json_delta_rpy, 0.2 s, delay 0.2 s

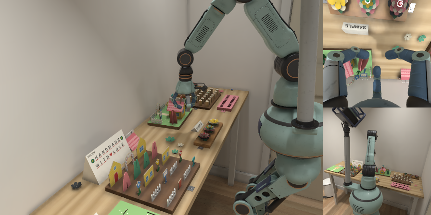R 404 153 132, 0 0 -100, 43 90 0, 38, tips 0 -27 133, 24 14 132, -23 13 132. Base. Camera -7 1170 616, 43 -81 -39, -89 -45 -5

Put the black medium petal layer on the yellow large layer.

{"base": {"forward": 1.9, "left": 28.3, "turn_left": 0.1}}
